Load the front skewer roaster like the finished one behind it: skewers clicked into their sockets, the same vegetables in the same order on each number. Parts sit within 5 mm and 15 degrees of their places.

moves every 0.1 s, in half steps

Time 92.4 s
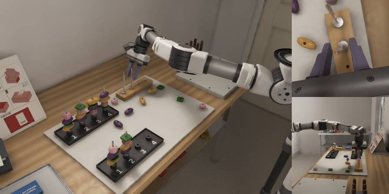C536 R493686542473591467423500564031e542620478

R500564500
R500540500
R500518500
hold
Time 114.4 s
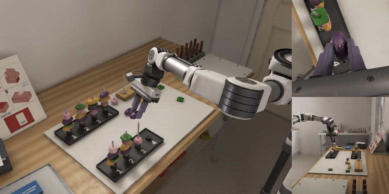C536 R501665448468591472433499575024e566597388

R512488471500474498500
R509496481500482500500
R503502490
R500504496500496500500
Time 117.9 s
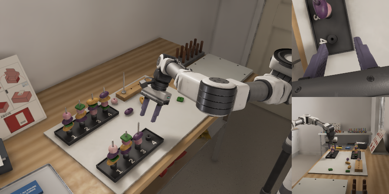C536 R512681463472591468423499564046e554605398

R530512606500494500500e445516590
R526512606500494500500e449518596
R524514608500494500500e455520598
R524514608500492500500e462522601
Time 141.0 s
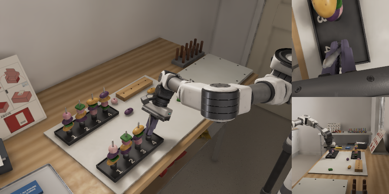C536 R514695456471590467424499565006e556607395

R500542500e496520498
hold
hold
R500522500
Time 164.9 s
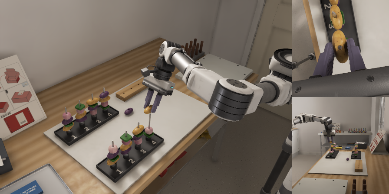C536 R514665456472591468423499564024e561601391

R506516500
R502522500
R500540500
R500560500
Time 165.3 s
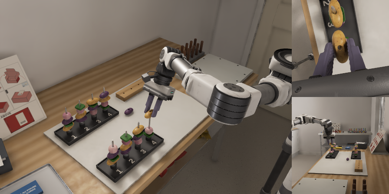C536 R514670456472591468423499564024e560604391

R500568500
R500566500e490530503
R500550500e494518500
R500532500
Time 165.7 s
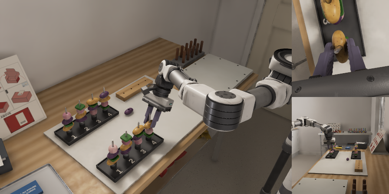C536 R514684456472591468423499564024e558610391

R500514500
hold
hold
R500500500500500500514
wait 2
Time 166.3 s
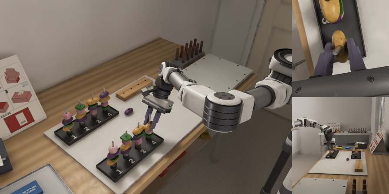C536 R514685456472591468423499564028e558611391

hold
R502496502
R509474511
R516454527
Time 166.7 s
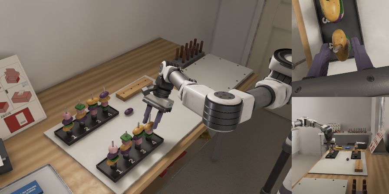C536 R515683457472591468423499564038e558610392

R516460557
R510482581
R485508593500502498500e446508582
R459526595e447520588
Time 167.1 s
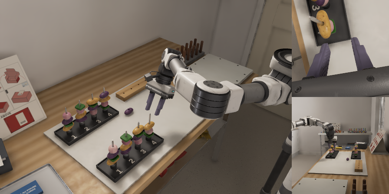C536 R516678472473591468424500565038e550609404

R441536591e451528594
R430536586e461528587
R424536580e468528585
R425532574e474528584
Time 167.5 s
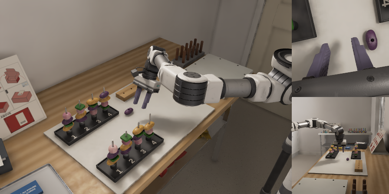C536 R502686490473591468424501565038e541615424

R438528561e483524567
R455520544e490514551
R476510522e496510524
R490504507e499504508
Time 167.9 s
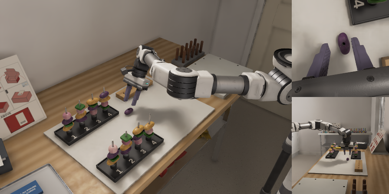C536 R493691500473591467424501565038e538619436

hold
hold
hold
hold
R498532498500502502497
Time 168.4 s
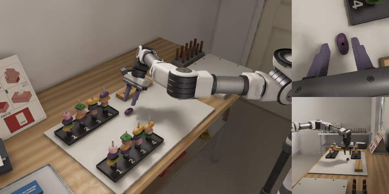C536 R492691500473591468424500565038e538619436

R498562498500504502500
R500566500
R500546500
R500524500500500500497
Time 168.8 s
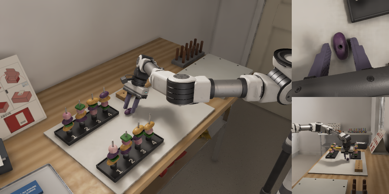C536 R492702500472590468425500566035e537626436

R500508500500500500497
R500500500500500500497
R500500500502500500497
R500500500502500500497
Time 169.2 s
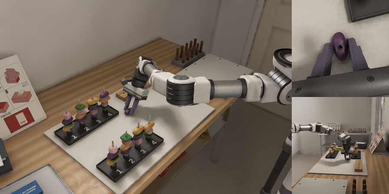C536 R492704500472591468425500566029e537627436

R500500500500500500497
R500500500500500500497
R500500500500500500497
R502496498
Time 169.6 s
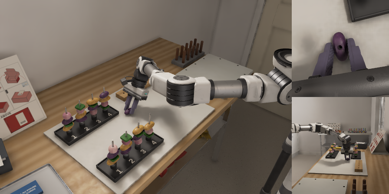C536 R492704500472591469425500566025e538627436

R505474490500500500497
R510448477
R523428458500500500497e510448451
R535424439
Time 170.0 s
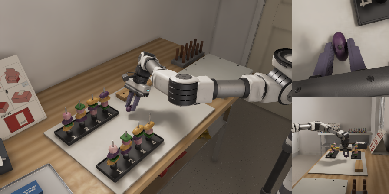C536 R495694495472591469425499566025e539621430

R539424429
R538428425500498498500
R540430423
R540432419e542452425
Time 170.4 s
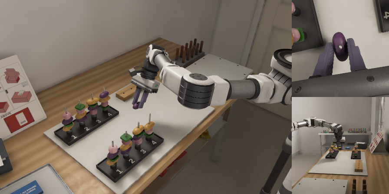C536 R502680482472591469425499566024e545611412

R538436415498498500500
R538442415
R534454419500498498500
R529466430500498498500
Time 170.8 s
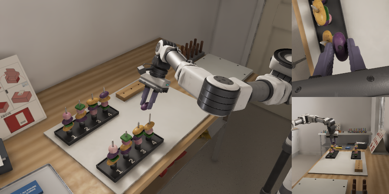C536 R511666462472591469424499565024e557603396

R519484454
R508496479
R502502494
hold
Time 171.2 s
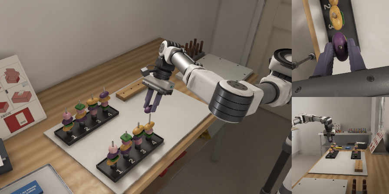C536 R513664456472591469424499565024e561602390

hold
hold
R504506502
R506512502
R506516500e500500500
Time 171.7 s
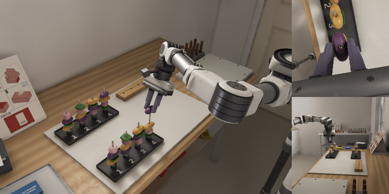C536 R514665456472591468424499565024e561603390

R502524500
R500544500
R500562500
R500556500
